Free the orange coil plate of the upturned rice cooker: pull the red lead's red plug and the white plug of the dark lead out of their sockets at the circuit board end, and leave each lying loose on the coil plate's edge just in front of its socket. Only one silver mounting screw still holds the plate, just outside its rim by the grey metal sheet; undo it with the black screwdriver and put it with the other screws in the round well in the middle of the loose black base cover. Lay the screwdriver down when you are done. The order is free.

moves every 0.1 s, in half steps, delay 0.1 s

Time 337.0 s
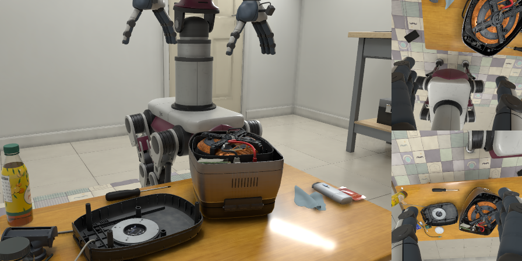C514 R465502544500600500589500546126t500425645i523574647m500574647r477574647e468365549 L543510550500600500411500454126t500576645i523426647m500426647r477426647e598408587

hold
Ri500503499r500503499
Ri500511495r500511495
Ri500517491r500517491
Ri500521487r500521487
Ri500517489r500517489
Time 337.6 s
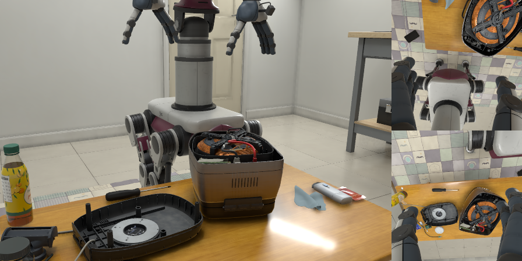C514 R465502544500600500589500546126t500425645i523589639m500574647r477589639e468365549 L543510550500600500411500454126t500576645i523426647m500426647r477426647e598408587

Ri500511492r500511492
Ri500508494r500508494
hold
hold
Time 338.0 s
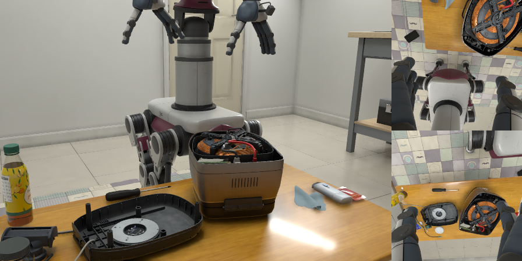C514 R465502544500600500589500546126t500424645i523601630m500574647r477601630e468365549 L543510550500600500411500454126t500576645i523426647m500426647r477426647e598408587

R500500498
R500504488498500502500
R502508469497502505500
R504512448495504507500
R507514429491504508500
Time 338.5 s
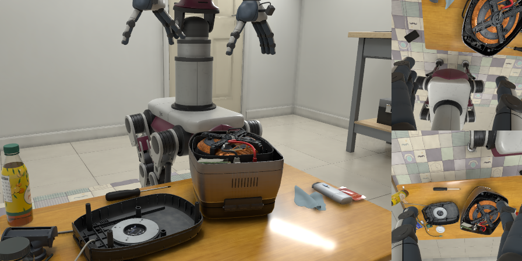C514 R465504540498600499589503545126t500424645i523603629m500574647r477603629e469367547 L543510550500600500411500454126t500576645i523426647m500426647r477426647e598408587

R512518414490506510500
R520520402490508510500e526536477
R530522392490510510500e528540474
R540522390491510508500e532546474
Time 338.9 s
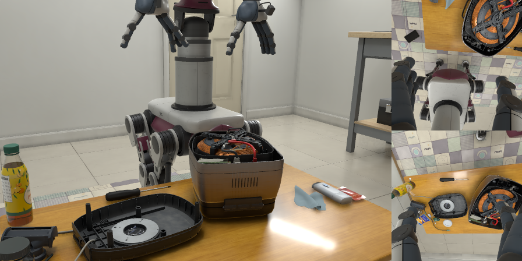C514 R468508521490599492591512540126t500424645i523603629m500574647r477603629e473373542 L543510550500600500411500454126t500576645i523426647m500426647r477426647e598408587

R554522390491512504500e538548476
R569522393492514502500e538552476
R581522401495514497500e532558477
R593520411498514492500e530558478
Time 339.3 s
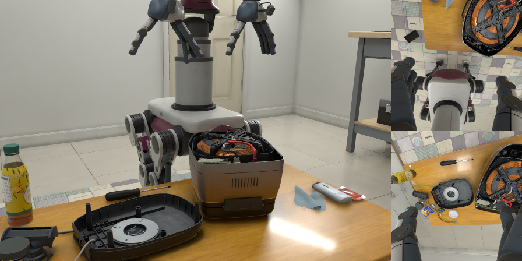C514 R481512498486598489594516530126t500424645i523603629m500574647r477603629e480385537 L543511550500600500411500454126t500576645i523426647m500426647r477426647e598408587

R601518423500514488500e528562478
R608516436503512483500e527560483
R610514448504510481500e526560485
R610508458506510478500e524558487
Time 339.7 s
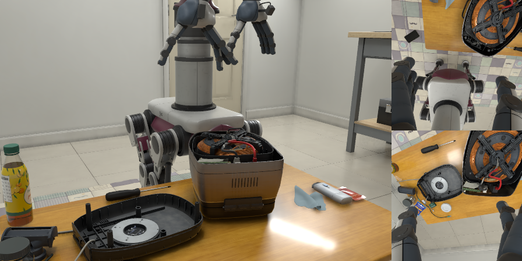C514 R503516483495600492597507521126t500424645i523603629m500574647r477603629e487398533 L543511550500600500411500454126t500576645i523426647m500426647r477426647e598408587

R606502469508508478500e518554490
R595500477508506478500e515550491
R584498484508504478500e511542496
R573494490506502480500e507534497
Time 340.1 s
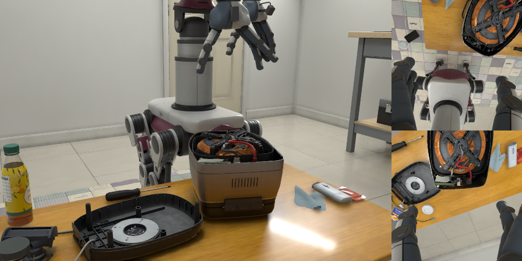C514 R523517478507600498598493516126t500424645i523603629m500574647r477603629e490407532 L543510550500600500411500454126t500576645i523426647m500426647r477426647e598408587

R558492493505502483500e506528497
R540496496504502487500e504520497
R524498497502500491500e502512498
hold
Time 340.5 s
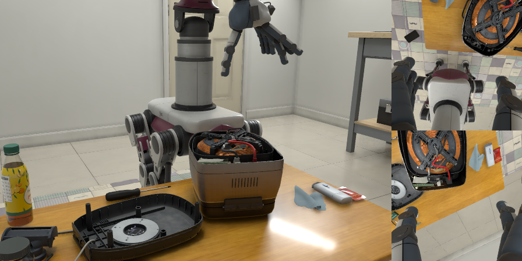C514 R537516477520598503597480514126t500424645i523603629m500574647r477603629e492414531 L543511550500600500411500454126t500576645i523426647m500426647r477426647e598408587

R502498500
hold
hold
R500504498t500502500m500498500
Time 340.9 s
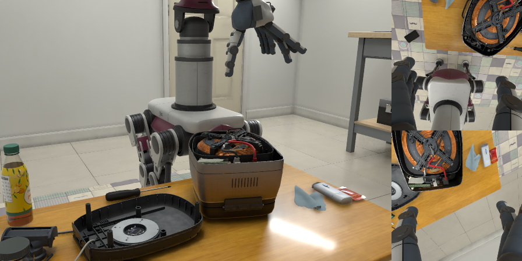C514 R538515477521598503597479514126t500424645i523603629m500574647r477603629e492414531 L543510550500600500411500454126t500576645i523426647m500426647r477426647e598408587

R500508498t500511500m500489500
R500510500t500512500m500488500
R500510500502502500500t500511499m500489499
Rt500508499m500490499
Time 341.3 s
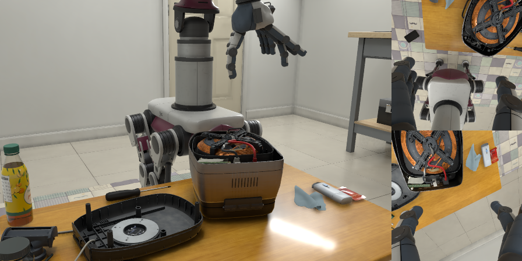C514 R538517476521598503597479513107t500436645i523603629m500561647r477603629e492415531 L543510550500600500411500454126t500576645i523426647m500426647r477426647e598408587

R500502500500500500500t500507500m500489500
Rt500506500m500488500
Rt500506500m500487500
Rt500507500m500488500
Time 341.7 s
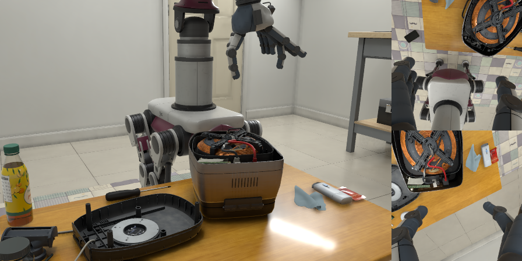C514 R538517477521598503597479513087t500443645i523603629m500548647r477603629e492416531 L543510550500600500411500454126t500576645i523426647m500426647r477426647e598408587

R498504500t500508500m500488500 L500504500
R498518500t500509500m500488500e497510493 L500516500e505518495
R498536502502500502500t500509500m500488500e497520482 L500530502502500502500e512536488
R500552502t500509500m500488500e497526474 L500544500e516548479
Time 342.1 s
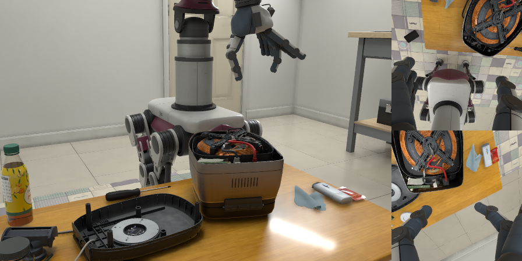C514 R537521477520598504597479513064t500451645i523603629m500534647r477603629e491418529 L543514550500600501411500454126t500576645i523426647m500426647r477426647e599412586

R502558500502500502500t500509500m500488500e499528472 L500554498e515554475
R500558500t500509500m500488500e498530470 L498556500502500500500e515558473
R498552500t500511500m500494500e501526471 L498550502e515552473
R500546500t500511500m500495500e501520471 L500544500e515546475
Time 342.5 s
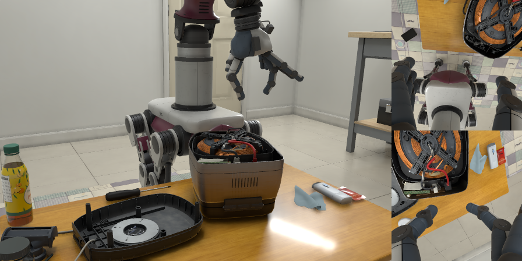C514 R537533477519598505597480513044t500460645i523603629m500522647r477603629e491423525 L543525550499600502411500454126t500576645i523426647m500426647r477426647e601422582

R502542500502500500500t500512500m500496500e501518471 L500542500e515544475
R500542502t500513499e501520471 L500542502500500502500e517546472
R498542500t500513499e501520471 L500542500e517548472
R500540500t500506498i500499501m500491497r500499501e501518473 L500540500500500500500e515546473
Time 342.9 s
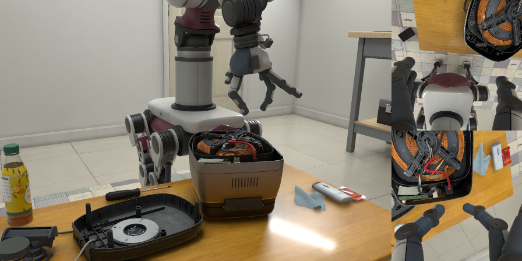C514 R537543477520598506597480513027t500473645i523603629m500517647r477603629e492428519 L543534550498600502411500454126t500576645i523426647m500426647r477426647e605432576

R500536500t500514495i500496503m500477490r500496503e501518473 L500536500e513544471
R500536500t500503500i500499500m500501500r500499500e499518474 L500536500e513546471
R502534498t500505499i500500499m500498499r500500499e497518474 L500536498e513546471
R502530498498500500500t500499502i500503498m500513505r500503498e497516476 L500536498498500498500e511544471
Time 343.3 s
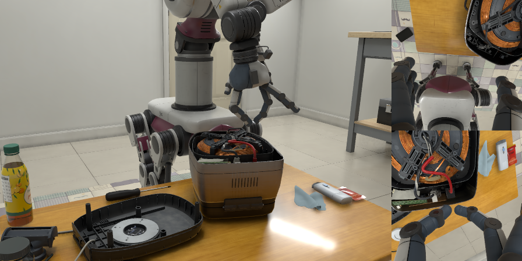C514 R537552477520598505597480513009t500482643i523600630m500509644r477600630e492433511 L543543550499600502411500454126t500576645i523426647m500426647r477426647e609444569

R502526498i500502499r500502499e496514478 L500532498e511540473
R502518498498500498500e494508481 L502524498498500498500e512534475
R501504496498500498500e494500489 L502510498498500498500e509520484
R502494498498500498500e493494497 L502500498e503504493
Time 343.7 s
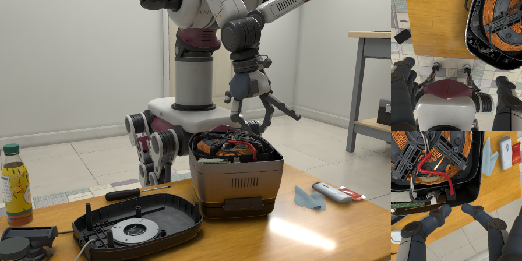C514 R538556477520598504597480513017t500482644i523603629m500516646r477603629e491435508 L543548550500600500411500454126t500576645i523426647m500426647r477426647e611451564

L500496500
R498502502
hold
L500502500500500500500
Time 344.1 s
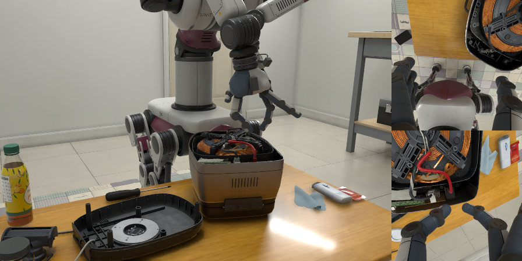C514 R538554476521598503597479513017t500482645i523603629m500516646r477603629e490434508 L543548549500600500411500454126t500576645i523426647m500426647r477426647e611450564

Rt500499500m500501500
R500510500
R500522502
R498540502
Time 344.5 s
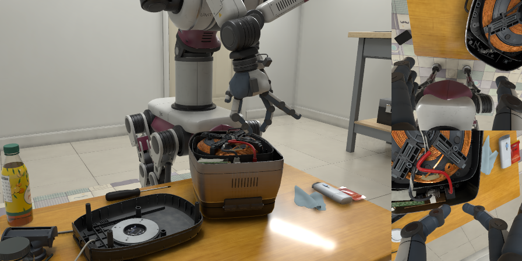C514 R538556477521598503597479513018t500481645i523603629m500517646r477603629e491436507 L543548550500600500411500454126t500576645i523426647m500426647r477426647e611450564

R498554502500498500500
R498558502 L500502500
R500550502
R500538502
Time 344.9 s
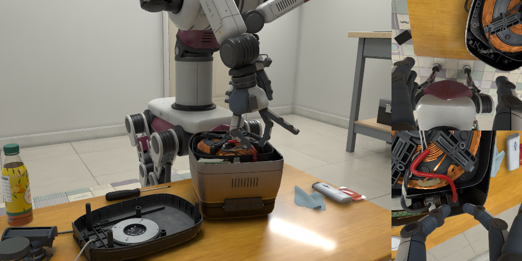C514 R538567477521598503597479514019t500481645i523603629m500517646r477603629e492444505 L543548550500600500411500454126t500576645i523426647m500426647r477426647e611451564

R498528502
R498526502
R500524500
R500522500
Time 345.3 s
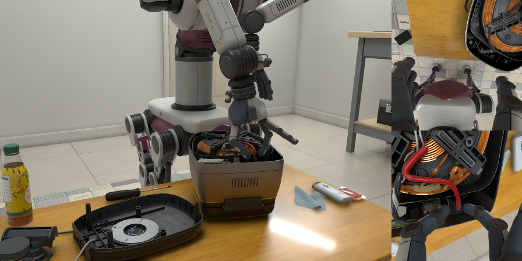C514 R537573477521598503597479514019t500481645i523603629m500517646r477603629e493449504 L543548550500600500411500454126t500576645i523426647m500426647r477426647e611451564

R500518500
R500516500
hold
Rt500501501
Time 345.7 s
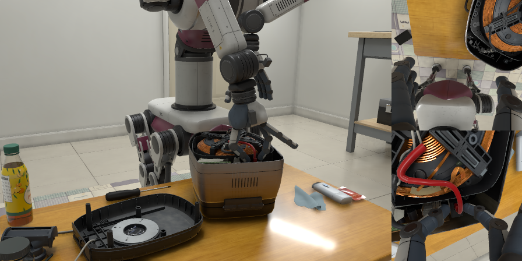C514 R537574477520598503597480514019t500480644i523603629m500517646r477603629e494450504 L543548550500600500411500454126t500576645i523426647m500426647r477426647e611451564

hold
hold
Rt500505500m500495500
Rt500506500
hold
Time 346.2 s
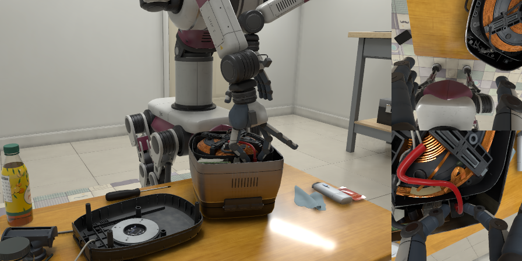C514 R537574477519598503597481514016t500481645i523603629m500515647r477603629e495450504 L543548550500600500411500454126t500576645i523426647m500426647r477426647e611451564

Rt500506500m500495500
Rt500503499m500496499
Rt500507497i500499501m500491496r500499501
Rt500507497i500498502m500490496r500498502
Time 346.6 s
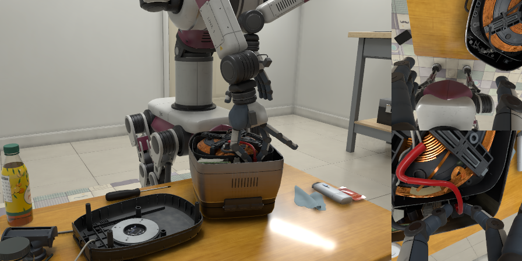C514 R537575477519598503597480514009t500485645i523602630m500512646r477602630e494451504 L543548550500600500411500454126t500576645i523426647m500426647r477426647e611451564

Rt500507497i500497502m500490496r500497502
Rt500507498i500497502m500489496r500497502
Rt500507498m500488495
Ri500496503m500487495r500496503
R500502500t500507498m500486494
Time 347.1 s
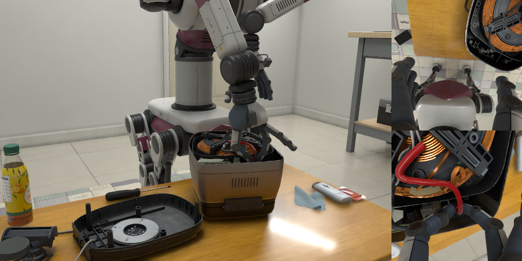C514 R538575477520598503597480514005t500489643i523599632m500512646r477599632e494451504 L543548550500600500411500454126t500576645i523426647m500426647r477426647e611451564

R500500500t500507497i500496503m500484493r500496503
R500496500t500508497i500497503m500483493r500497503
R500494500t500509496i500497502m500482492r500497502
R500490500t500511496i500497502m500481491r500497502
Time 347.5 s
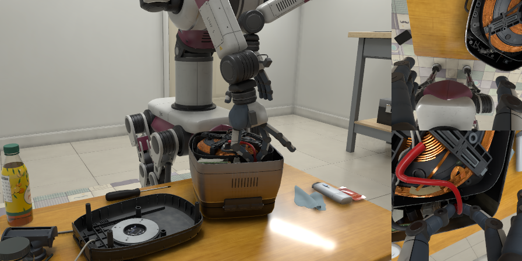C514 R538574477520598503597480514004t500488644i523595635m500511647r477595635e494450504 L543548550500600500411500454126t500576645i523426647m500426647r477426647e611451564

R500488500t500512495i500499500m500479490r500499500
R500486500t500513494i500499501m500478488r500499501
R500482500t500515493i500498501m500476487r500498501
R498484500m500475487
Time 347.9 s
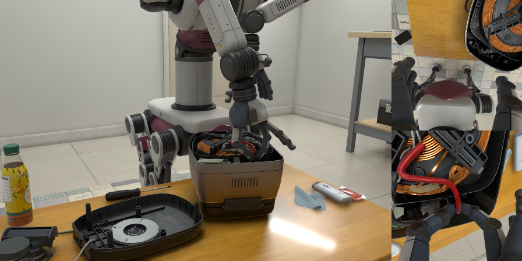C514 R538571477521598503597479514003t500489644i523592637m500510647r477592637e493448504 L543547550500600500411500454126t500576645i523426647m500426647r477426647e611450564

R498494500t500515493i500498501m500474486r500498501
Rt500516493i500499501m500473485r500499501
R498498502t500517492i500499501m500472484r500499501
Ri500498501m500471483r500498501
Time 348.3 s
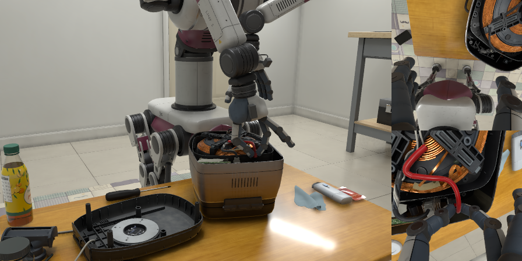C514 R538570477521598503597479514003t500490644i523590638m500510647r477590638e493447504 L543548550500600500411500454126t500576645i523426647m500426647r477426647e611451564

Rt500518491i500498501m500470482r500498501
Rt500519490i500498501m500469481r500498501
R498498509t500520490m500468480
R495494517t500520489i500498501m500467479r500498501
R495494527t500521489m500466478
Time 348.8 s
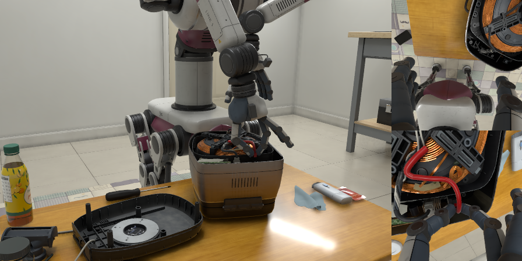C514 R537570478521598503597479514002t500490644i523588640m500510647r477588640e492445505 L543548550500600500411500454126t500576645i523426647m500426647r477426647e611451564

R494496534t500522488i500498501m500465477r500498501
R493496536i500498501m500464476r500498501
R492494534t500523487m500463475
R494494534i500498501m500462474r500498501
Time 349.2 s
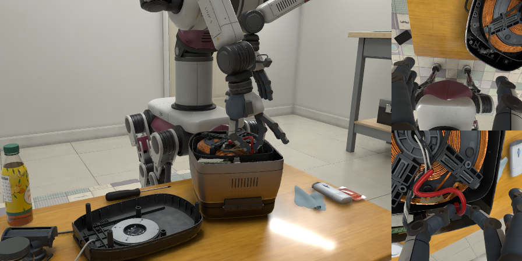C514 R536569485521598503597479514002t500490644i523586641m500510647r477586641e493441506 L543548549500600500411500454126t500576645i523426647m500426647r477426647e611451564

R494494532t500524486i500498501m500461473r500498501
R494492530t500525485i500498502m500460472r500498502
R493494528i500498502m500460471r500498502
R492496524t500526484i500498501m500459470r500498501
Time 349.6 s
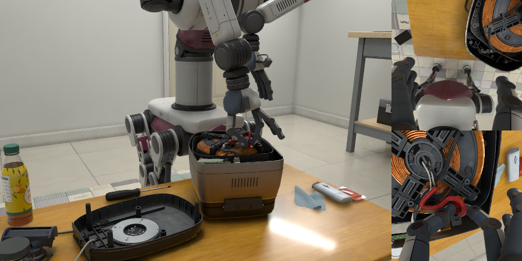C514 R535567491521598503597479514002t500490644i523584642m500510647r477584642e494438507 L543548550500600500411500454126t500576645i523426647m500426647r477426647e611451564

R494496522t500527484i500497501m500458469r500497501
R495496517t500527483m500457468
Rt500528483m500456467
R496502501t500529482i500499501m500456466r500499501
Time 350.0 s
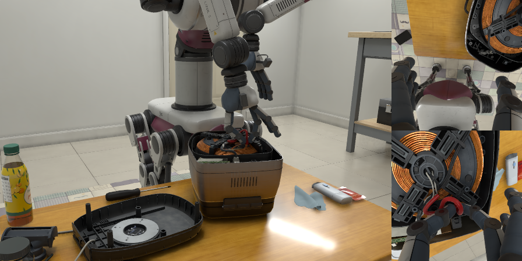C514 R534566493521598503597479514002t500490644i523581643m500510647r477581643e494437508 L543548550500600500411500454126t500576645i523426647m500426647r477426647e611451564

R497506494m500455465
R498508488t500530481i500498501m500454464r500498501
R499508484m500454463
R499508482i500498501r500498501
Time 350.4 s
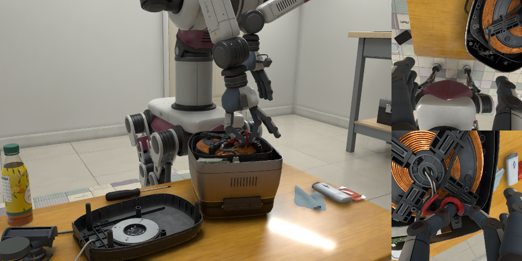C514 R534567492521598503597479514002t500490644i523580644m500510647r477580644e494438508 L543548550500600500411500454126t500576645i523426647m500426647r477426647e611451564

R499506486
R500506490
Ri500499500r500499500
hold
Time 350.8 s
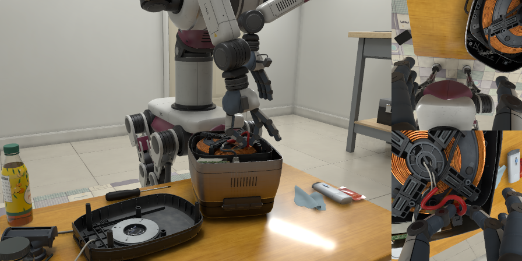C514 R535568489521598503597479514002t500491644i523578645m500510647r477578645e493439507 L543548550500600500411500454126t500576645i523426647m500426647r477426647e611451564

hold
R500500500
hold
hold
hold
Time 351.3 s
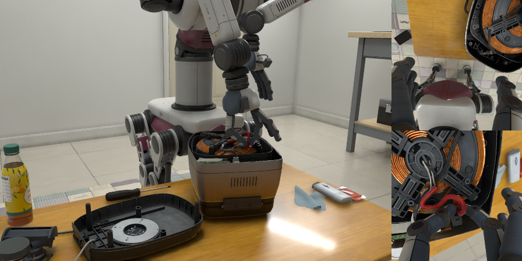C514 R535568489521598503597479514002t500490644i523578645m500510647r477578645e494439507 L543548550500600500411500454126t500576645i523426647m500426647r477426647e611451564

hold
R500500500
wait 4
Rt500524486i500505498m500461472r500505498
Rt500508495i500515492m500482489r500515492
Rt500493501i500519489m500503499r500519489
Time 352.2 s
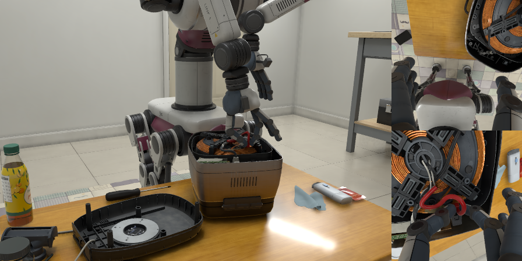C514 R535568489521598503597479514002t500490644i523583643m500511647r477583643e494439507 L543548550500600500411500454126t500576645i523426647m500426647r477426647e611451564

Rt500490501i500517489m500508500r500517489
Rt500488502i500513490m500509500r500513490
Rt500490502
Rt500491502
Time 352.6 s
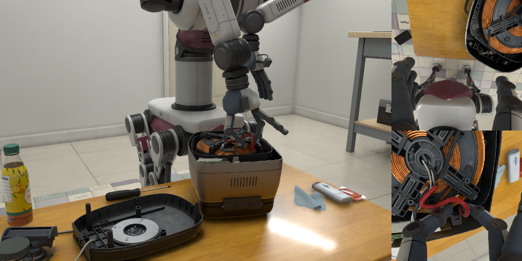C514 R535567489521598503597479514018t500483644i523601630m500519646r477601630e493439507 L543548550500600500411500454126t500576645i523426647m500426647r477426647e611451564

Rm500500501
R498496500m500499500
R496488501t500493502m500498500
R496478501
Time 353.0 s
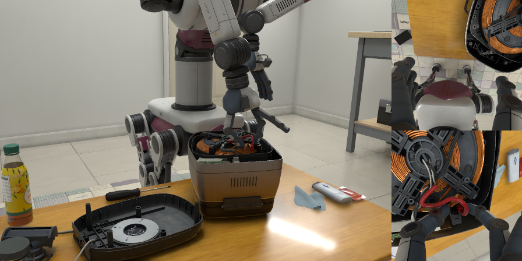C514 R535567489521598503597479514022t500479645i523603629m500519647r477603629e493439507 L543548550500600500411500454126t500576645i523426647m500426647r477426647e611451564

R498468500t500498501
R500458498t500503500
R502448498t500504499
R500452500t500504499m500499500
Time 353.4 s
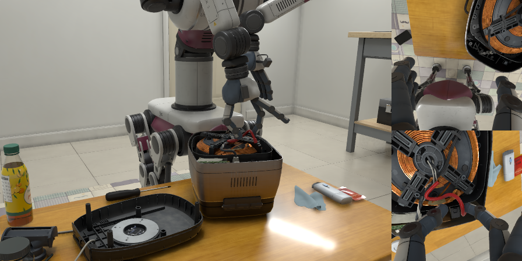C514 R534558489521598503597479514023t500478646i523603629m500518647r477603629e491431509 L543548550500600500411500454126t500576645i523426647m500426647r477426647e611451564

R500464500
R500482500
hold
hold
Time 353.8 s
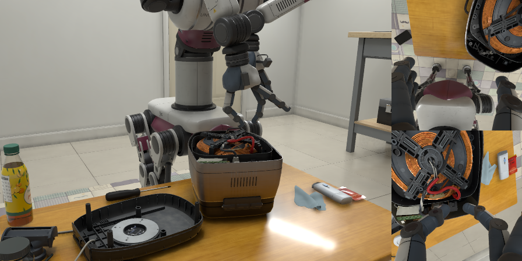C514 R534553489521598503597479514020t500480645i523603629m500518647r477603629e490427511 L543548550500600500411500454126t500576645i523426647m500426647r477426647e611451564

hold
Re489504494
Re477510488
Re469512486
Re464514485
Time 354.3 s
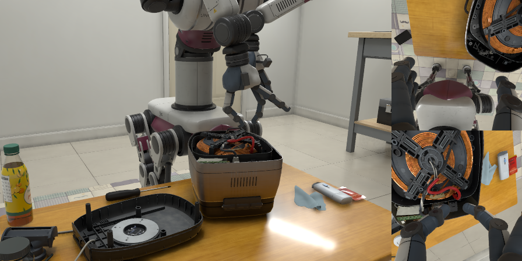C514 R534553489521598503597479514020t500480645i523603629m500518647r477603629e486428509 L543548549500600500411500454126t500576645i523426647m500426647r477426647e611451564

Re460520481
Re453524481
Re449530479
Re445534480
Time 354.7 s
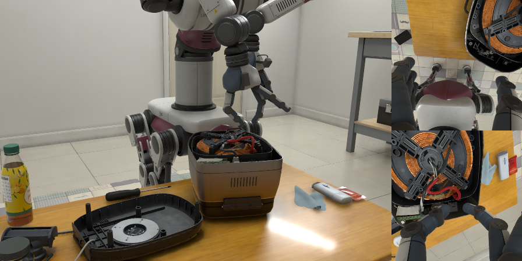C514 R534553489520598503597479514020t500480645i523603629m500518647r477603629e476433505 L543548549500600500411500454126t500576645i523426647m500426647r477426647e611450564

Re443540480
Re441550481
Re437560482
R500500498500504500500m500501500e455546488
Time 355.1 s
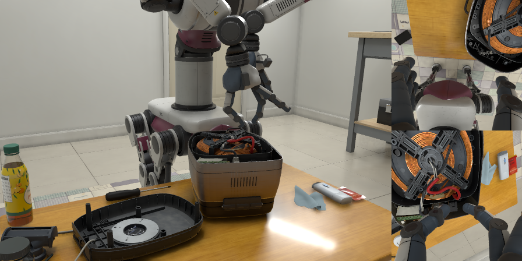C514 R534553489520598503597479514020t500480645i523603629m500518647r477603629e464443501 L543548550500600500411500454126t500576645i523426647m500426647r477426647e611451564

R498500498500512500500e481520496
R497498496500524502500
R497500494500542502500
R494502491500560502500
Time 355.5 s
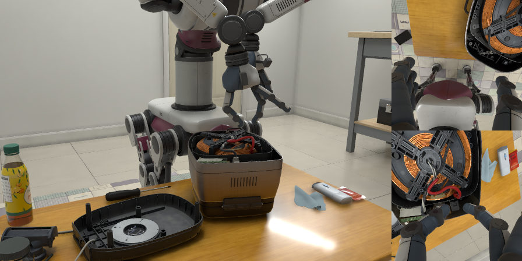C514 R534553488520598501598480501021t500480645i523603629m500518647r477603629e463444500 L543548550500600500411500454126t500576645i523426647m500426647r477426647e611451564

R492502489502576502500e526474507
R491500487502588502500e534470510
R491500485503592504500e543472510
R491500485503592504500e547474511
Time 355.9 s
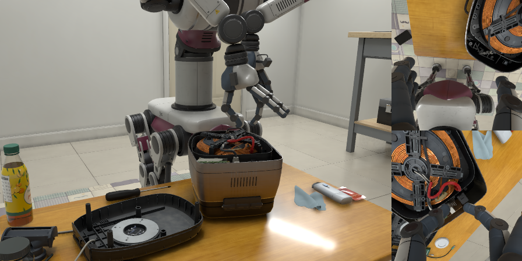C514 R532553486516598492583482447021t500480645i523603629m500518647r477603629e470438502 L543548550500600500411500454126t500576645i523426647m500426647r477426647e611451564

R493500483501592504500e545478512
R493500483501592504500
R491500485502592502500
R491502485504594499500
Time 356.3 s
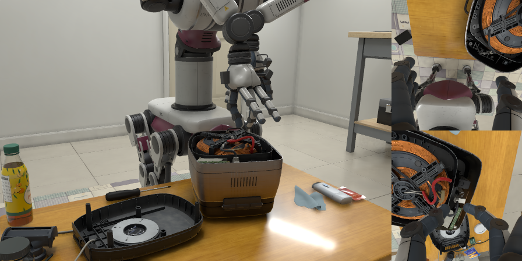C514 R530553482505599486532485407021t500480645i523603629m500518647r477603629e479434505 L543548550500600500411500454126t500576645i523426647m500426647r477426647e611451564

R491500483504594499500e525502503
R493500483504592499500e521504502
R491502483504590499500e519504502
R491500483502590498500e516506501
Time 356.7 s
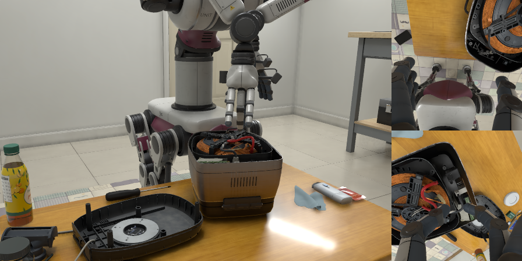C514 R528553479497599488466488407021t500480645i523603629m500518647r477603629e484435506 L543548550500600500411500454126t500576645i523426647m500426647r477426647e611451564

R491500483502590498500e510506500
R493502485504582499500e512508500
R493502487504570499500e512508500
R494500491502552500500e506506499
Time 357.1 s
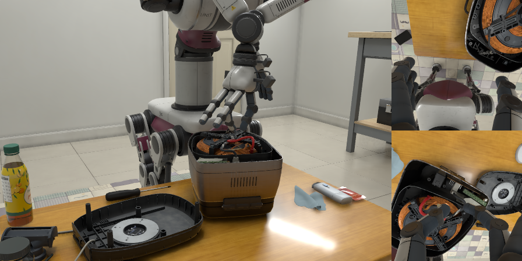C514 R527554476492599494417490445021t500480645i523603629m500518647r477603629e486436506 L543548550500600500411500454126t500576645i523426647m500426647r477426647e611451564

R497498494500534500500e502502500
R499500496500518500500
hold
hold
